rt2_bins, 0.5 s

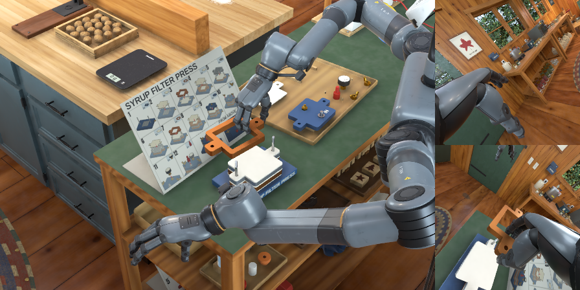R 508 -23 232, -1 -1 -100, 51 86 -1, 43, tips 17 16 124, 26 76 125, 6 76 125, -13 38 59. L 548 511 269, 38 25 -89, -77 -46 -45, 96, tips 17 13 122, 29 -106 123, 6 -107 125, -18 -107 121. Base. Camera 111 1253 1294, 28 -71 -65, -94 -35 -3

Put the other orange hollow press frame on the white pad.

0 125 175 87 128 127 188 179 128 128 128 128 128 128 128 128 128 128 128 128 128 128 128 128 128 128 0 128 128 128 128 128 128 128 128 128 128 128 128 128 128 128
